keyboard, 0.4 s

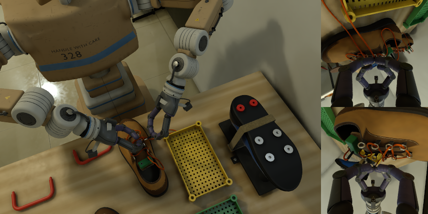R -99 666 247, 72 69 3, -45 44 78, 12, tips 0 -15 130, 0 14 131. L -63 673 262, -43 64 -63, 45 -45 -77, 0, tips 0 8 130, 0 -8 131. Base. Camera 794, -5 88 48, 100 5 0

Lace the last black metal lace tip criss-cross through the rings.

L> f4 s2 k1 e1 j3
